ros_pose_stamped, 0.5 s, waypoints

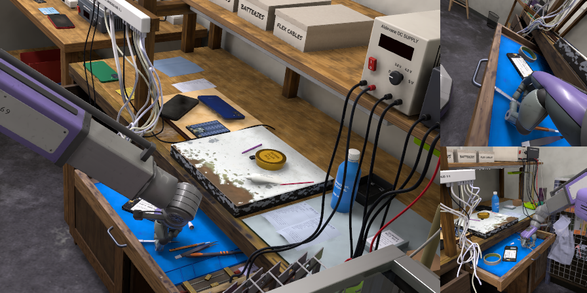R 465 258 -2, -10 -4 -99, -34 94 0, 0, tips 18 37 103, 19 56 103, 6 36 86, -8 31 77, -18 32 70. Camera 773 -899 934, -14 87 -48, 97 21 10
pose: {position: {x: 0.4653, y: 0.2582, z: -0.0025}, orientation: {x: 0.174, y: -0.983, z: 0.010, w: 0.052}}
gripper: {position: 0.0000}
thumb: {thumb_x: 0.0179, thumb_y: 0.0369, thumb_z: 0.1029}
index: {index_x: 0.0194, index_y: 0.0558, index_z: 0.1030}
middle: {middle_x: 0.0063, middle_y: 0.0358, middle_z: 0.0860}
ring: {ring_x: -0.0083, ring_y: 0.0310, ring_z: 0.0774}
little: {little_x: -0.0178, little_y: 0.0319, little_z: 0.0696}

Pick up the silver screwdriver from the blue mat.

pose: {position: {x: 0.4668, y: 0.2606, z: 0.0155}, orientation: {x: 0.175, y: -0.983, z: 0.010, w: 0.052}}
gripper: {position: 0.0005}
thumb: {thumb_x: 0.0178, thumb_y: 0.0428, thumb_z: 0.1014}
index: {index_x: 0.0205, index_y: 0.0505, index_z: 0.1006}
middle: {middle_x: 0.0064, middle_y: 0.0329, middle_z: 0.0782}
ring: {ring_x: -0.0081, ring_y: 0.0291, ring_z: 0.0700}
little: {little_x: -0.0164, little_y: 0.0309, little_z: 0.0627}
